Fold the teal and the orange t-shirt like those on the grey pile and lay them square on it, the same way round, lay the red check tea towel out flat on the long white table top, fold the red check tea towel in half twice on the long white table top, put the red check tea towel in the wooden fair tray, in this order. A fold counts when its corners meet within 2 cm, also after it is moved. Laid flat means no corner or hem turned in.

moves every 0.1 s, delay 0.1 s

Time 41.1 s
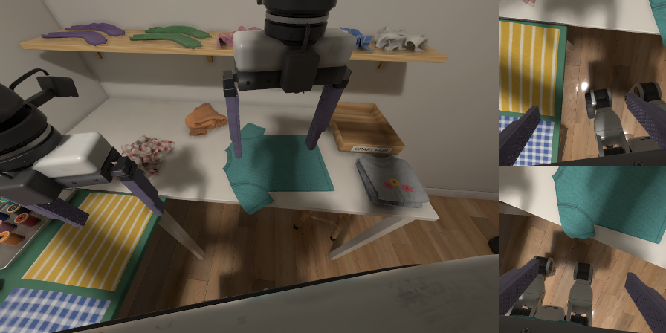C551 R509556303500600500599500515128e583499297 L437576279500600500599500515128e370519247 E491551

hold
B505500494
B517500480
B532499463
R501502503 B544498449
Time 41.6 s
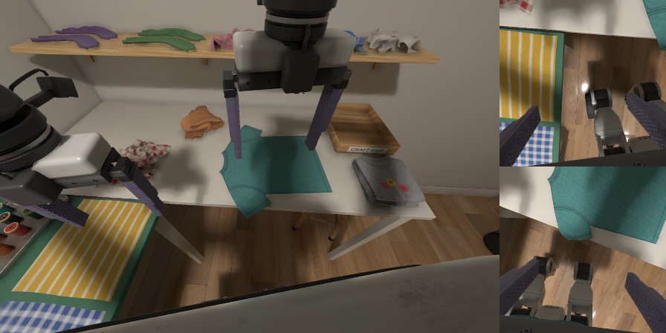C550 R509556304500600500599500515128e582499297 L437576280500600501599500515128e369519244 E491551

L501501503 B550497442
B549497443
B540498452
R500499499 B527499468
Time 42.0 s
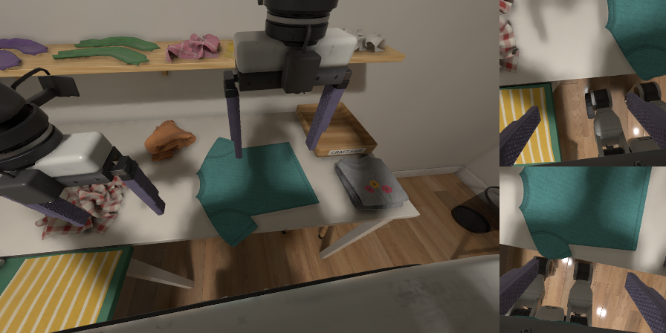C551 R509556303500600500599500515128e582499295 L437576280500600500599500515128e369519242 E491551

L500499497 B511500486
L499499497
R499499498
hold
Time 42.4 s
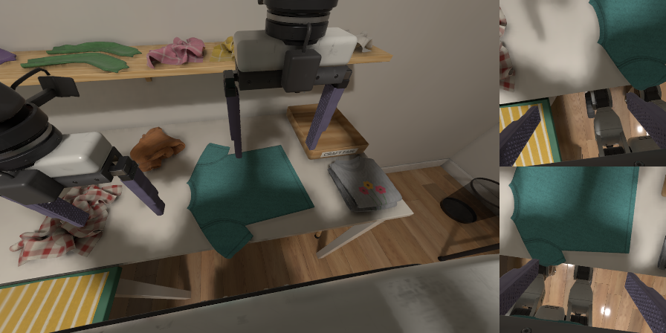C551 R509556303500600500599500515128e583499297 L437576280500600500599500515128e370519248 E491551

hold
hold
hold
R502506508501500500496 L503504512501500500496
